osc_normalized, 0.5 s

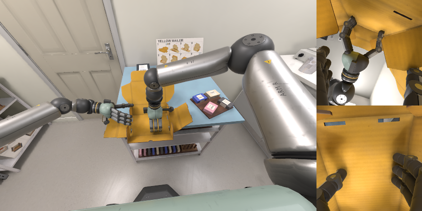R 488 -25 20, -1 0 -100, -100 0 1, 79, tips 0 -49 145, 23 48 147, 0 48 147, -23 47 147. L 519 109 98, -5 -96 -26, 96 3 -29, 126, tips 0 77 145, 23 -74 147, 0 -74 147, -23 -75 146. Base. Head -6 47. Camera 131 -6 551, 68 -7 -73, -10 -99 0

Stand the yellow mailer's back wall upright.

[0.000, 0.000, 0.000, 0.000, 0.000, 0.000, -0.19, 0.000, -0.007, 0.004, 0.000, 0.000, 0.000, 0.000, 0.000, 0.000, 0.000, 0.000, 0.000, -0.106, -0.004, 0.025, -0.037, 0.033, 0.020, -1.00, 0.000, -0.006, -0.003, 0.000, 0.000, 0.000, 0.000, 0.000, 0.000, 0.000, 0.000, 0.000, 0.000, 0.000, 0.000, 0.000, 0.000]
